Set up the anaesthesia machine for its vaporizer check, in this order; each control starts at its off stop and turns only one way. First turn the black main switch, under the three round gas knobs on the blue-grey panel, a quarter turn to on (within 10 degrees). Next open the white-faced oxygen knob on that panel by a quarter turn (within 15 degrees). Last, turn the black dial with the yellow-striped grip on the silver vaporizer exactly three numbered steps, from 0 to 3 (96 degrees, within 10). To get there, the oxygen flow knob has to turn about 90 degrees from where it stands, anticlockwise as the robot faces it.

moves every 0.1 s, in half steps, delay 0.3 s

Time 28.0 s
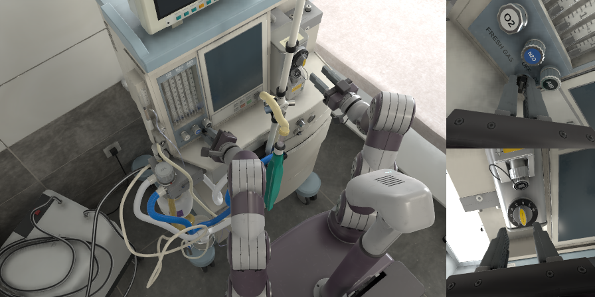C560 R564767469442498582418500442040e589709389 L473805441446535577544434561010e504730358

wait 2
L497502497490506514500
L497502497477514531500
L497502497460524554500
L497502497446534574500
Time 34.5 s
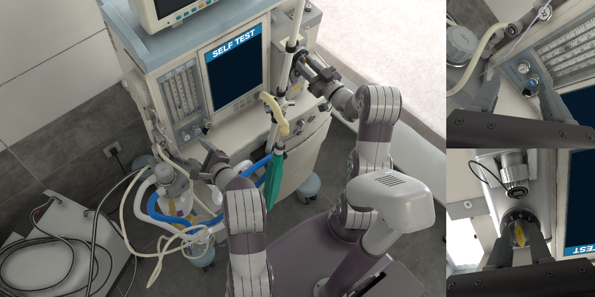C560 R552768482442498582418501442028e584712396 L467788413446535577544434561062e502712330

hold
hold
hold
hold
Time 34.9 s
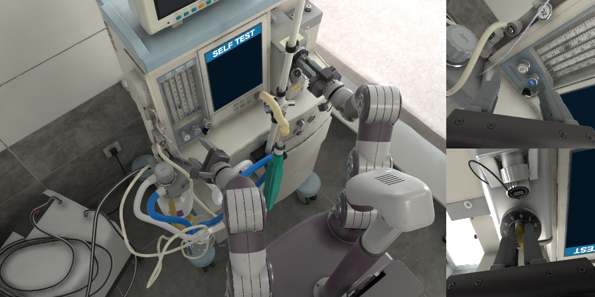C560 R553768482442498582418501442015e584712396 L467788413446535577544434561062e502712330

hold
L499496492
hold
hold
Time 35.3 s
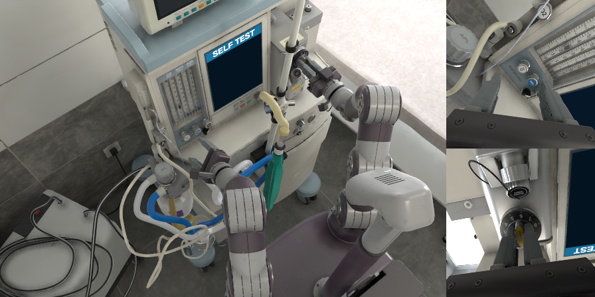C560 R553768482442498582418501442015e584712396 L467788413446535577544434561062e502712330

hold
R501498496511500488500
R501498496522500471500
R501498496534500452500
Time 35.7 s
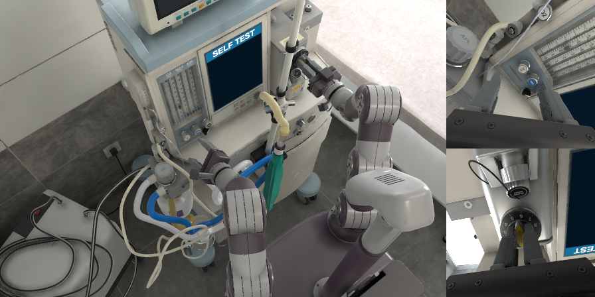C560 R553768482442498582418502442015e584712396 L467788413446535577544434561062e502712330

R500498494547500435500
R500498494552502426500
R500498494552502424500
R500498494552500426500
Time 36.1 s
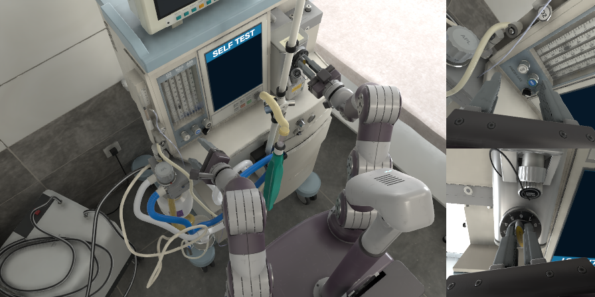C560 R553768482442498581429550451015e584712396 L467788413446535577544434561062e502712330

R500498494552500426500
R500498494552502426500
R500498494551502427500
R500498494539500444500
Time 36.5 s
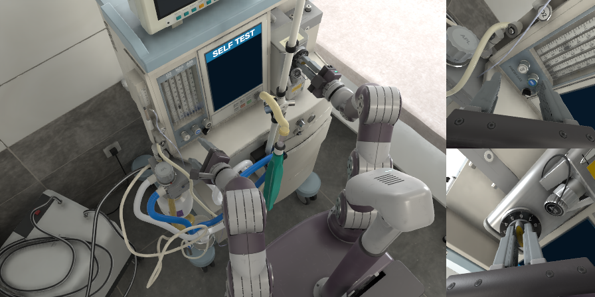C560 R553767482442498581470594481015e584712396 L467788413446535577544434561062e502712330

R500498494525500463500
R500498494512500481500
hold
hold
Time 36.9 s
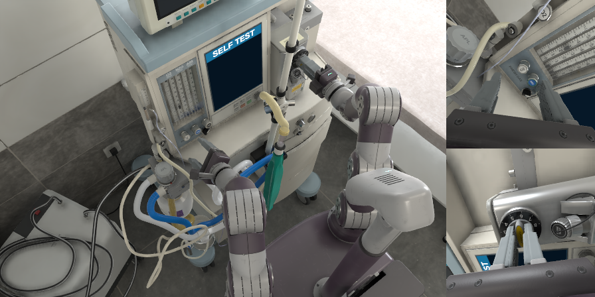C560 R553767482442498582505600506015e584712395 L467788413446535577544434561062e502712330

R500498494500500500513
R503498490
R509498482
R515498476500500500540
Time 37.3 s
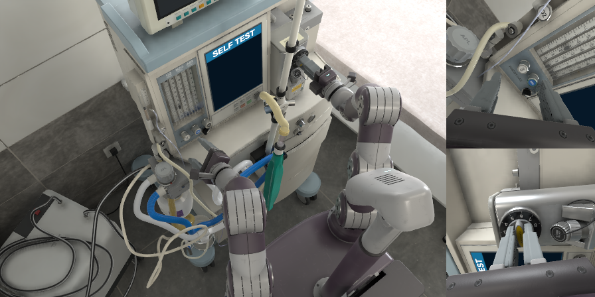C560 R553767482442498582508599508025e584712395 L467788413446535577544434561062e502712330

R525498462500498500540
R536498445500500500513
R540500439500500500500
R537498442e518494466
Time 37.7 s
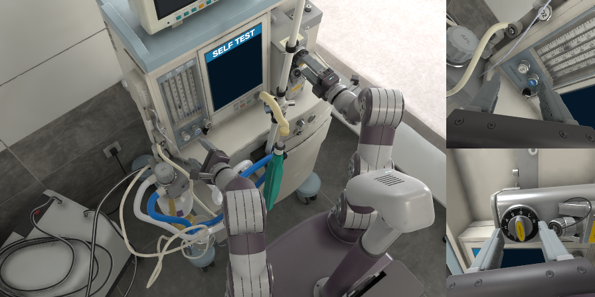C560 R557768475442499581508599508068e586711392 L467788413446535577544434561062e502712330

R529498456e513496470 Le499496504
R519498470e507498478
R509498484e505498490
Re501500497
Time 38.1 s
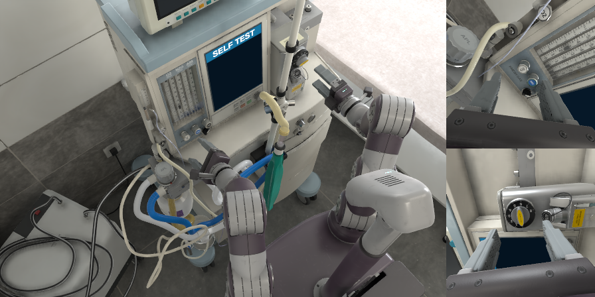C560 R564768465442499582508599508070e589709385 L467788412446535577544434561062e502712330

hold
hold
hold
hold
R501496496
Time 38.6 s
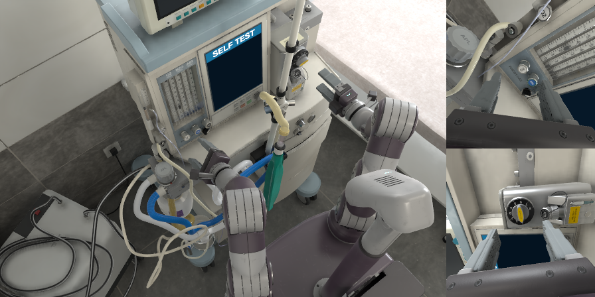C560 R566768463442499581508599508070e590709384 L467788413446535577544434561062e502711330

hold
hold
hold
hold
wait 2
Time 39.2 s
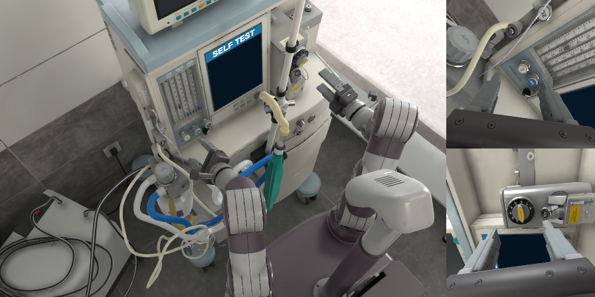C560 R566768463442499581508599508070e590709383 L467788413446535577544434561062e502711330

hold
hold
hold
hold
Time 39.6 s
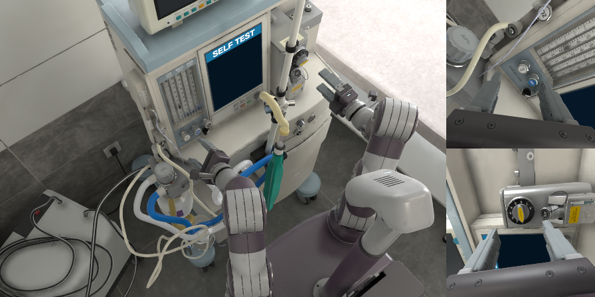C560 R566768463442499581508599508070e590709384 L467788413446535577544434561062e502711330

hold
hold
hold
hold
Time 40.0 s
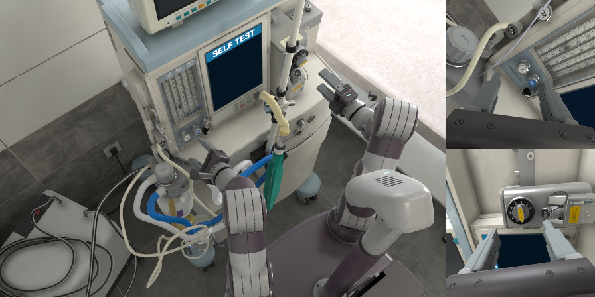C560 R566768463442499581508599508070e590709384 L467788413446535577544434561062e502711330

done
